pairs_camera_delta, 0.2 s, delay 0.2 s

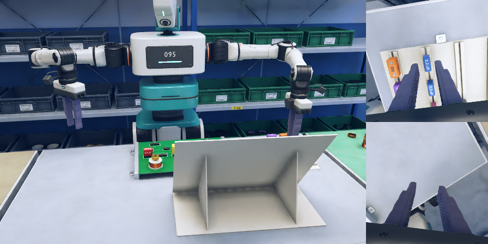R -417 7 1160, 0 92 39, -81 -23 54, 40. L 452 54 1242, 0 92 40, 14 39 -91, 30. Base. Camera 1423, 0 -92 -40

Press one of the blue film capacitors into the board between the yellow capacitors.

R: position x=+0 y=+0 z=+0 rotation rx=+0.0 ry=+0.0 rz=-0.1 | L: position x=+0 y=+18 z=+7 rotation rx=+0.0 ry=+0.0 rz=-0.1 | base forward=+0 left=+0 turn_left=+0.0
